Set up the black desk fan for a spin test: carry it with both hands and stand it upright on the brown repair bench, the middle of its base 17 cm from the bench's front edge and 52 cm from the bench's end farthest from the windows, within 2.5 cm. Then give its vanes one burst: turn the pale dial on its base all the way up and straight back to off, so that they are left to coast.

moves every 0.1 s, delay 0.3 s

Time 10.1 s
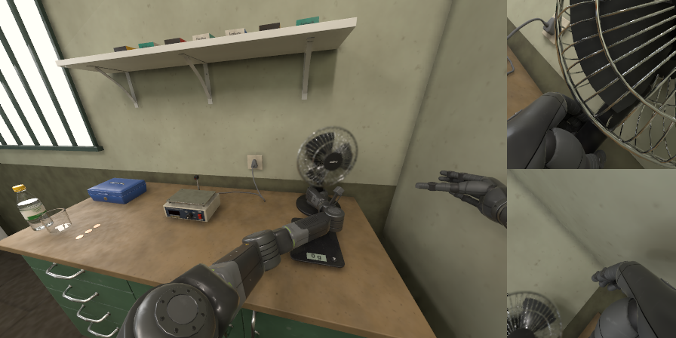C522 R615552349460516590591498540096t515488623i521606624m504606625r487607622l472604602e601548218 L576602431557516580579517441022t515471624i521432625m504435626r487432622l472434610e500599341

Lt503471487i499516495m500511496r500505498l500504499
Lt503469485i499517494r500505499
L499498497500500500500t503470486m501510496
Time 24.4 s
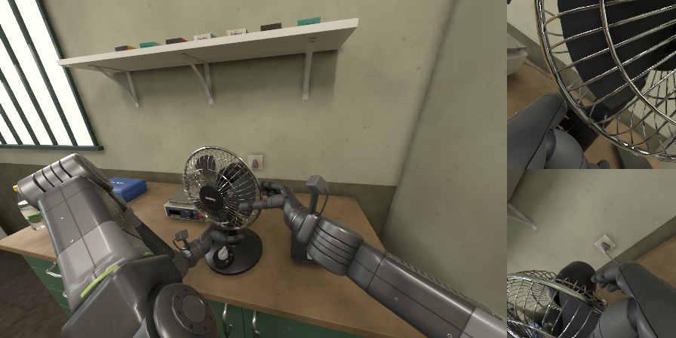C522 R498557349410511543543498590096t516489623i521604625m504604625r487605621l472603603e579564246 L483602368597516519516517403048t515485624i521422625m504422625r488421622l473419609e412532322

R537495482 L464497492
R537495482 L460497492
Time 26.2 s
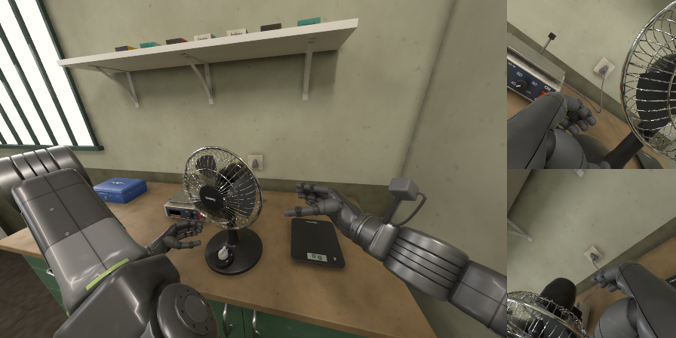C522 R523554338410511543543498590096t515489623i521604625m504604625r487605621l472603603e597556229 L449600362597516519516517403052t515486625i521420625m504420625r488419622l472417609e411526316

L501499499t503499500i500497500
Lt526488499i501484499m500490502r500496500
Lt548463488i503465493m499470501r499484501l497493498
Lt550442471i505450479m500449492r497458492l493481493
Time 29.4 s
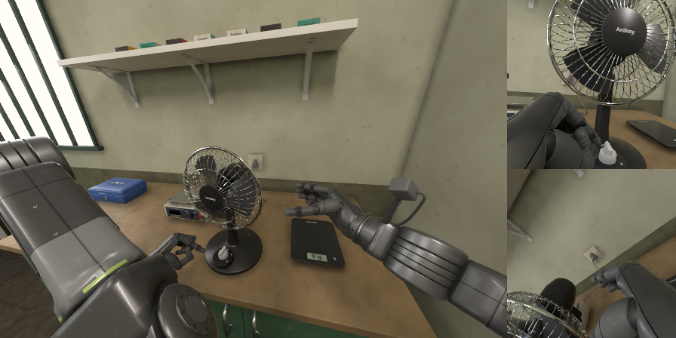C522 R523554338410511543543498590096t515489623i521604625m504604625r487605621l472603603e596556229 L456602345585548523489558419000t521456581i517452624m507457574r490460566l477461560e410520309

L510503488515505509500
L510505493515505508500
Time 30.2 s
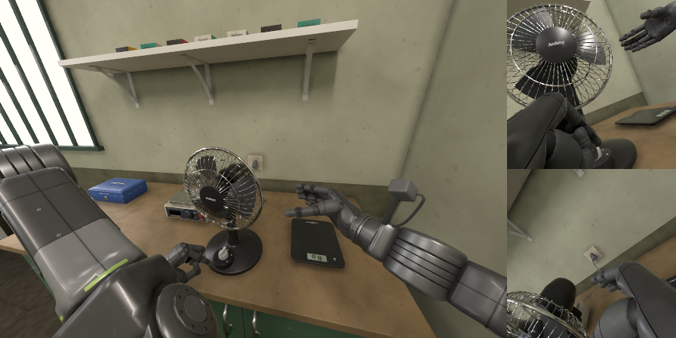C522 R523554338410511543543498590096t515489623i521604625m504604625r487605621l472603603e597556229 L463606339575557535465578448000t521456581i517452624m507457574r490460566l477461560e409523311

hold
hold
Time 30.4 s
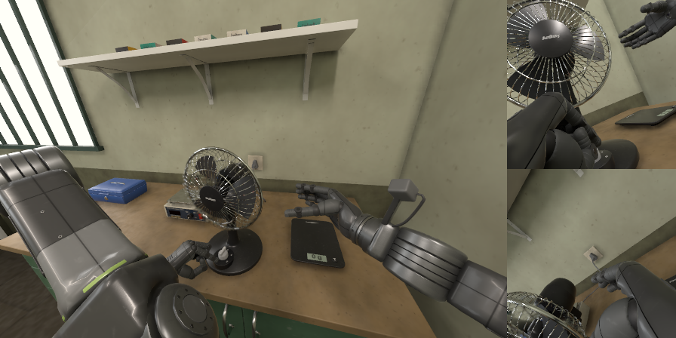C522 R523555338410511543543498590096t515489623i521604625m504604625r487605621l472603603e596556229 L466607342575557535465578449000t521456581i517452624m507457574r490460566l477461560e409525313

hold
L507504506
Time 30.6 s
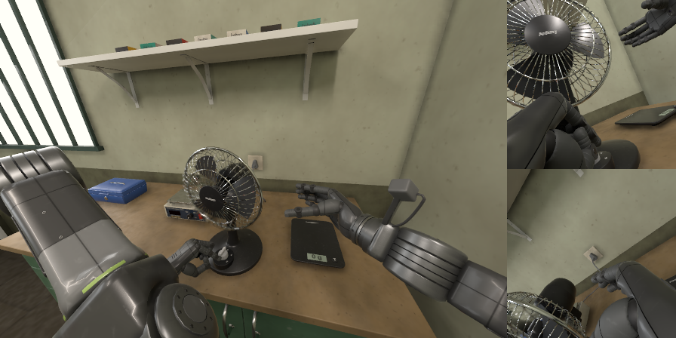C522 R523555338410511543543498590096t515489623i521604625m504604625r487605621l472603603e596556229 L468607344575557535465578449000t521456581i517452624m507457574r490460566l477461560e409526313

L512509511
L511509514
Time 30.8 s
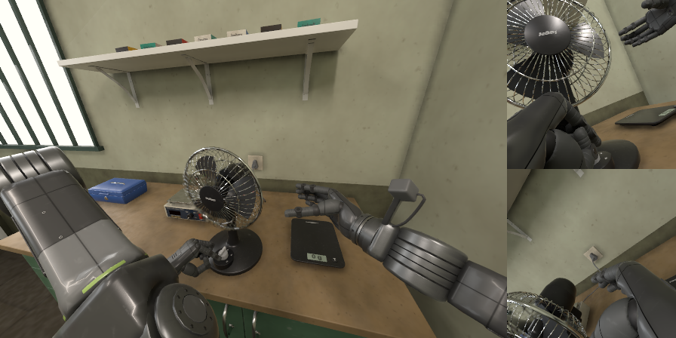C522 R523554338410511543543497590096t515489623i521604625m504604625r487605621l472603603e597556229 L468607344575557535465578449000t521456581i517452624m507457574r490460566l477461560e409526313

L505505512
L497501507
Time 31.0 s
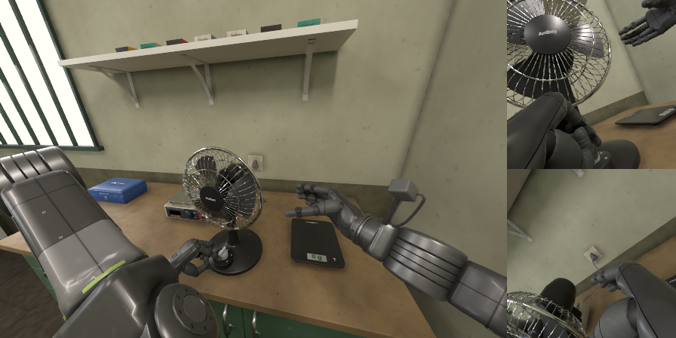C522 R523554338410511543543497590096t515489623i521604625m504604625r487605621l472603603e597556229 L468608344575557535465578449000t521456581i517452624m507457574r490460566l477461560e409526314

L492499502
L491499500
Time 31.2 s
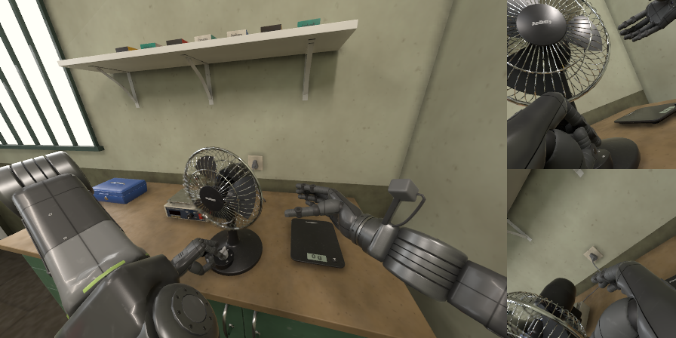C522 R523555338410511543543498590096t515489623i521604625m504604625r487605621l472603603e596556229 L471610347575556535465578449000t521456581i517452624m507457574r490460566l477461560e409529316

L493499500
L494499502
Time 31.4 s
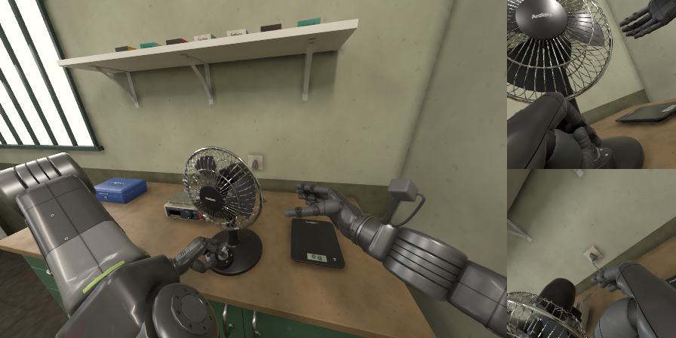C522 R523555338410511543543498590096t515489623i521604625m504604625r487605621l472603603e596556228 L470611349575556535465578449000t521456581i517452624m507457574r490460566l477461560e409530317

L495499503
L496499504
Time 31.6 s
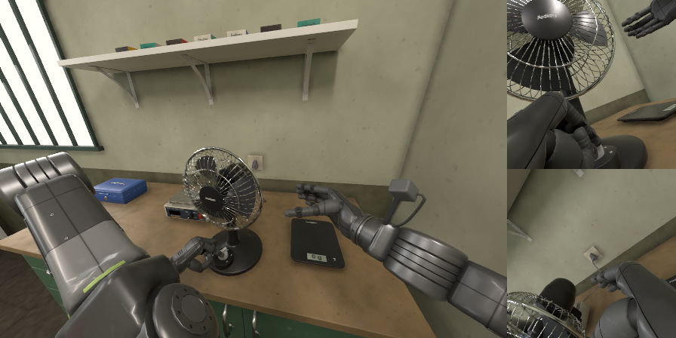C522 R523554338410511543543497590096t515489623i521604625m504604625r487605621l472603603e596556229 L468610349575557535465578449000t521456581i517452625m507457574r490460566l477461560e409529317

L497499504
L497499505
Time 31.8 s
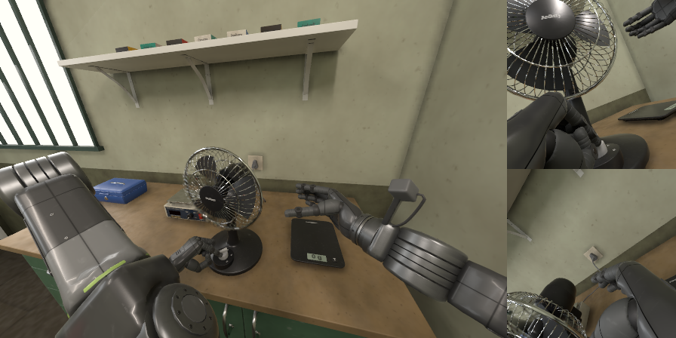C522 R523554338410511543543498590096t515489623i521604625m504604625r487605621l472603603e596556229 L467610350575557535465578449000t521456581i517452624m507457574r490460566l477461560e409529316

L498499506i500499500
L500499506
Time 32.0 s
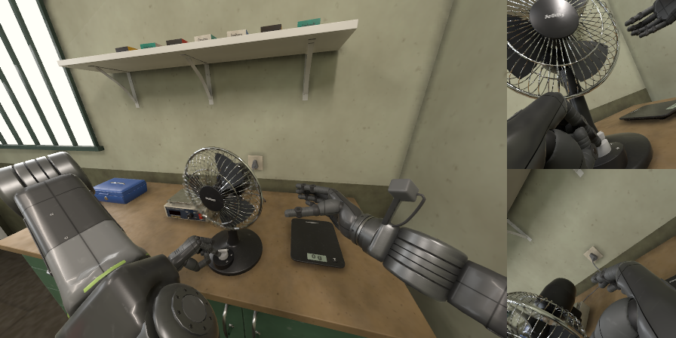C522 R523554338410511543543498590096t515489623i521604625m504604625r487605621l472603603e597556229 L466610350575557535465578449000t521456581i517453624m507457574r490460566l477461560e409529316

L501499506
L503499505i499497501
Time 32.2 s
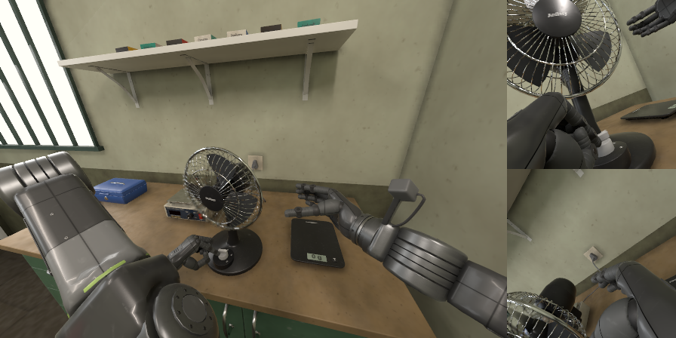C522 R523554338410511543543498590096t515489623i521604625m504604625r487605621l472603603e596556229 L465610352575557535465578449000t521456581i517453624m507457574r490460566l477461560e409529317

Li499496502
L500499497
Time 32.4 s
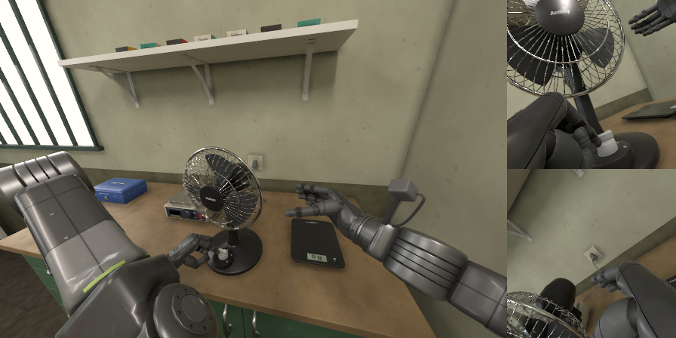C522 R523554338410511543543498590096t515489623i521604625m504604625r487605621l472603603e597556229 L464610353575557535465578449000t521456581i517453624m507457574r490460566l477461560e409529317

L496499493i500497501
L497499494i500499500
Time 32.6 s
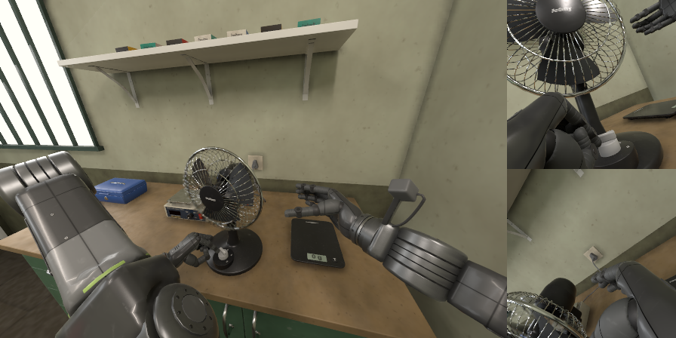C522 R523554338410511543543498590096t515489623i521604625m504604625r487605621l472603603e597556229 L464610354575557535465578449000t521456581i517453624m507457574r490460566l477461560e409529317

hold
hold
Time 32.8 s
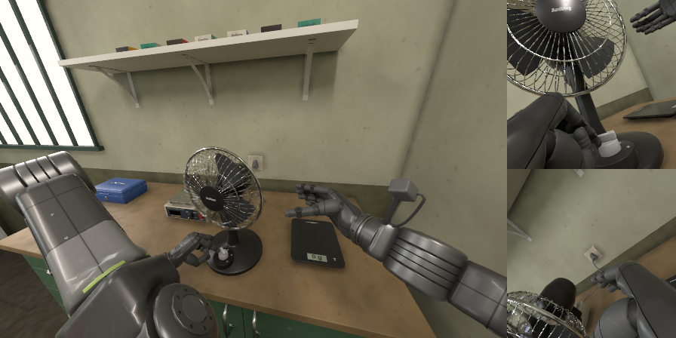C522 R523554338410511543543497590096t515489623i521604625m504604625r487605621l472603603e597556229 L464610354575557535465578449000t521456581i517452625m507457574r490460566l477461560e410529317

Li500498501
hold
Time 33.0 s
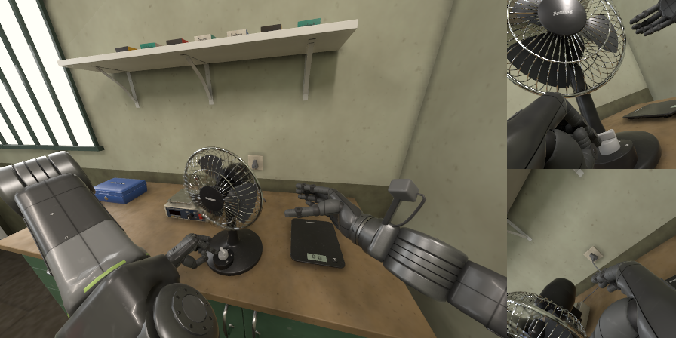C522 R523554338410511543543498590096t515489623i521604625m504604625r487605621l472603603e597556229 L463610352575557535465578449000t521456581i518453624m507457574r490460566l477461560e409529316

hold
hold
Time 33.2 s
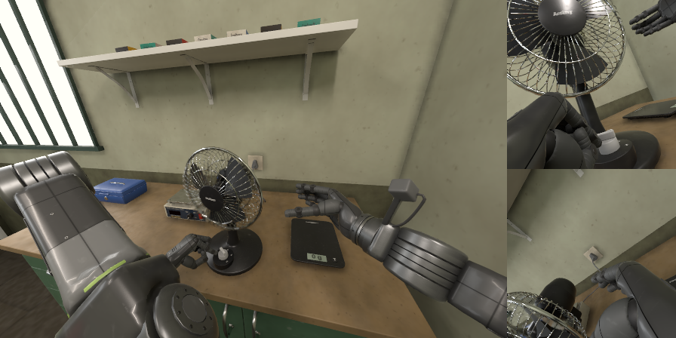C522 R523554338410511543543498590096t515489623i521604625m504604625r487605621l472603603e597556229 L463610352575557535465578449000t521456581i518454624m507457574r490460566l477461560e409529316

hold
hold
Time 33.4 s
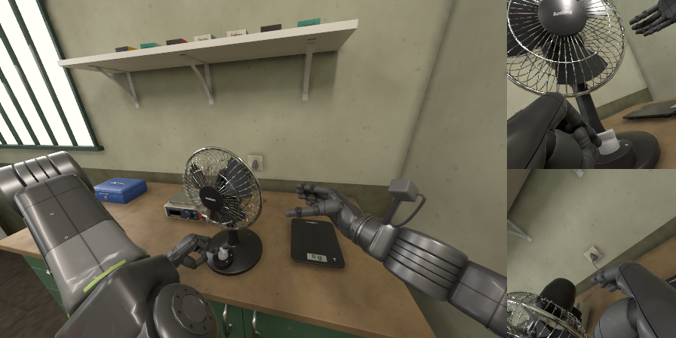C522 R523554338410511543543498590096t515489623i521604625m504604625r487605621l472603603e597556229 L463610352575557535465578449000t521456581i518453624m507457574r490460566l477461560e409529316

hold
L506499492
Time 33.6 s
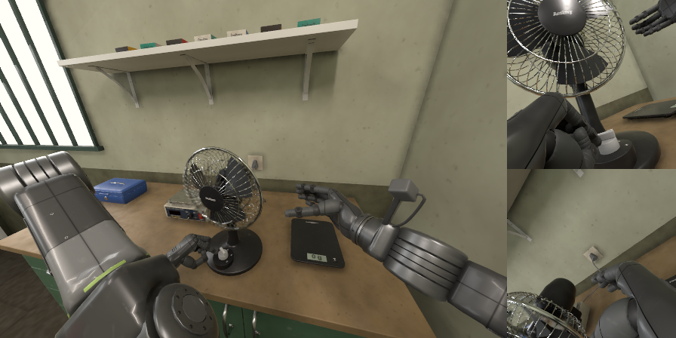C522 R523554338410511543543498590096t515489623i521604625m504604625r487605621l472603603e597556229 L463610352575557535465578449000t521456581i518452625m507457574r490460566l477461560e409529316

L511499487
L512499490
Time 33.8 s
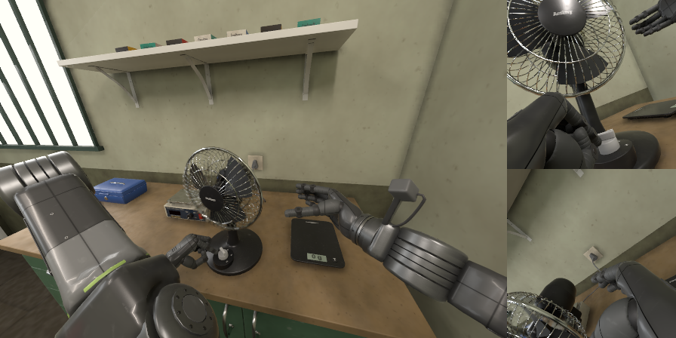C522 R523554338410511543543498590096t515489623i521604625m504604625r487605621l472603603e597556229 L463610352575557535465578449000t521456581i518452625m507457574r490460566l477461560e409529316

L510499497
L509499501
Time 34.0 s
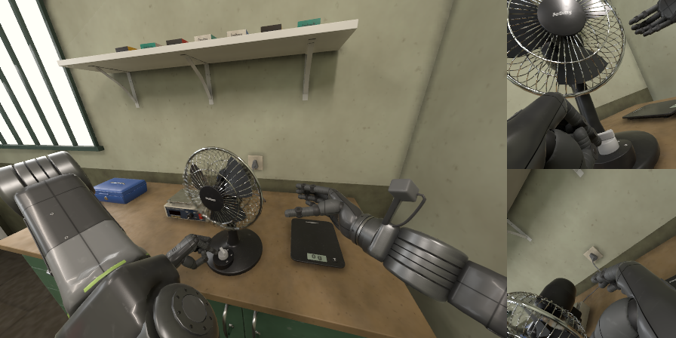C522 R523554338410511543543498590096t515489623i521604625m504604625r487605621l472603603e597556229 L464610351575557535465578449000t521456581i518452625m507457574r490460566l477461560e409529316

L509499502
L509499502
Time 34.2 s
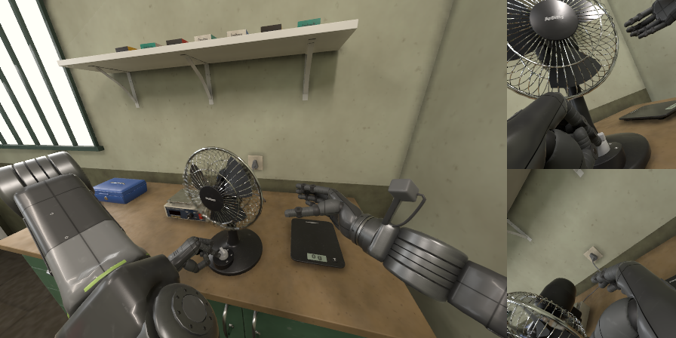C522 R523554338410511543543498590096t515489623i521604625m504604625r487605621l472603603e597556229 L466610349575557535465578449000t521456581i518452625m507457574r490460566l477461560e409529316

L508499502i499499500
L507499502
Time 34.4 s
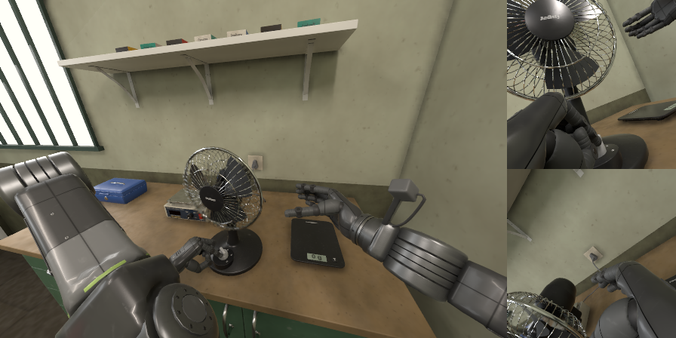C522 R523554338410511543543498590096t515489623i521604625m504604625r487605621l472603603e597556229 L468610349575557535465578449000t521456581i518452625m507457574r490460566l477461560e409529317

L506499503
L506499504
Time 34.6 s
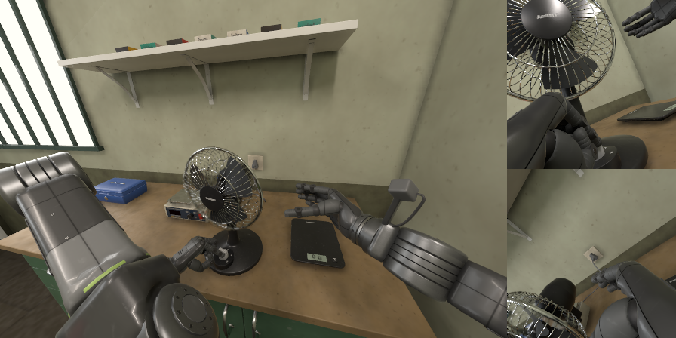C522 R523554338410511543543498590096t515489623i521604625m504604625r487605621l472603603e597556229 L469610350575557535465578449000t521456581i518453624m507457574r490460566l477461560e409529317

L505499505
L504500506i499497501
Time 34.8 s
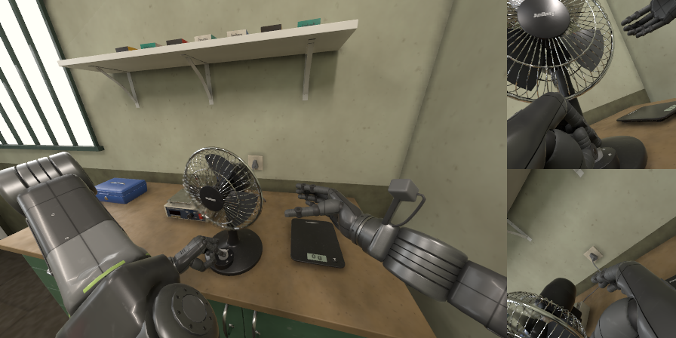C522 R523554338410511543543498590096t515489623i521604625m504604625r487605621l472603603e597556229 L470610350575557535465578449000t521456581i517454624m507457574r490460566l477461560e409529317

L502500506
L501499506i499496501
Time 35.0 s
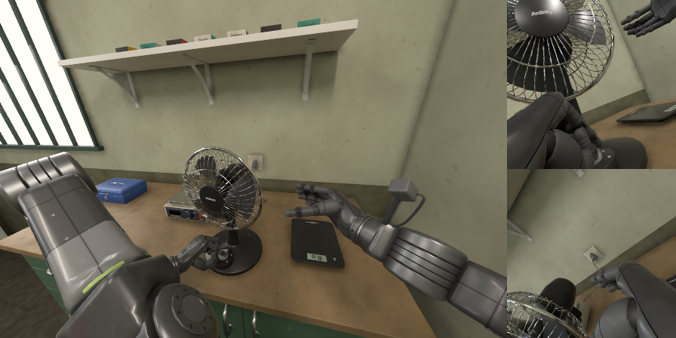C522 R523554338410511543543498590096t515489623i521604625m504604625r487605621l472603603e596556229 L471610351575556535465578449000t521456581i518454624m507457574r490460566l477461560e409530317

L500499506i499497501
L499499504
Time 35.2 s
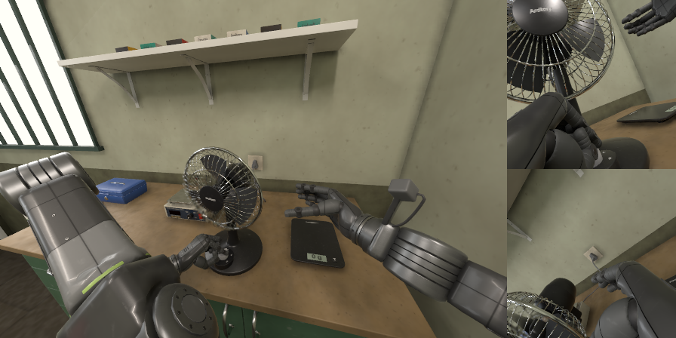C522 R523554338410511543543498590096t515489623i521604625m504604625r487605621l472603603e596556229 L472610352575557535465578449000t521456581i518454624m507457574r490460566l477461560e410530318

L499499502
L503498499
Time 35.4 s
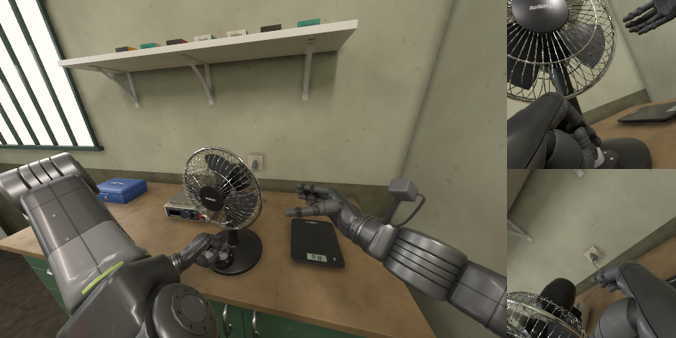C522 R523554338410511543543498590096t515489623i521604625m504604625r487605621l472603603e596556229 L472610353575556535465578449000t521456581i517453624m507457574r490460566l477461560e410530318

L507497495
L505492488
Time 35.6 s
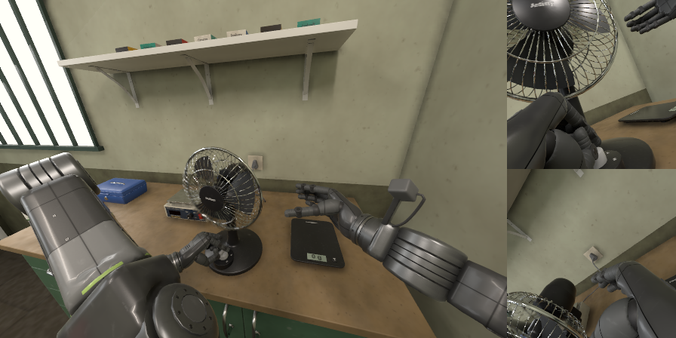C522 R523554338410511543543498590096t515489623i521604625m504604625r487605621l472603603e596556229 L472610354575557535465578449000t521456581i517451625m507457574r490460566l477461560e410530318

L499488481t500500499i500502500
L492490476e498489487
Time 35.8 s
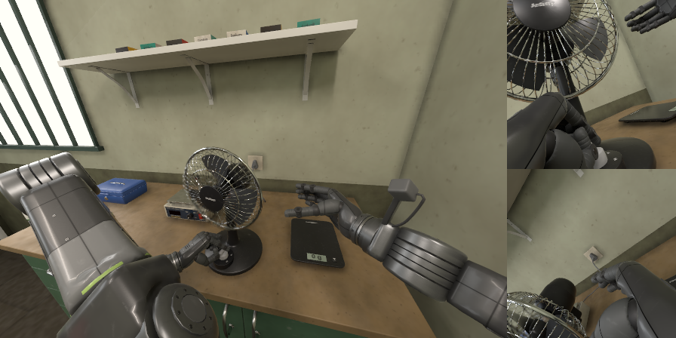C522 R523554338410511543543498590096t515489623i521604625m504604625r487605621l472603603e596556229 L472610354575557535465578449000t521456581i517450625m507457574r490460566l477461560e410530318

L487494474
L483496476i500501500
